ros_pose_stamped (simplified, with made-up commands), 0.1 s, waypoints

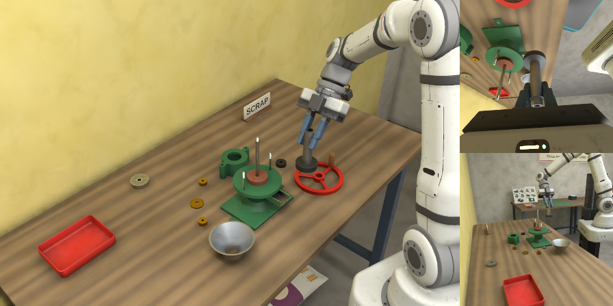R 74 -402 1053, 54 20 -82, -34 94 0, 24. Base. Camera 644 321 1709, -35 -72 -60, -88 46 -3
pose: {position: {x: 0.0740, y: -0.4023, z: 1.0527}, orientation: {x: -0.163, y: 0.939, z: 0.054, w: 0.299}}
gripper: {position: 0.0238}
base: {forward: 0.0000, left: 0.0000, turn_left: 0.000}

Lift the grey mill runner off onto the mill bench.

pose: {position: {x: 0.0521, y: -0.3847, z: 0.9645}, orientation: {x: -0.163, y: 0.939, z: 0.057, w: 0.296}}
gripper: {position: 0.0003}
base: {forward: 0.0011, left: 0.0000, turn_left: 0.000}
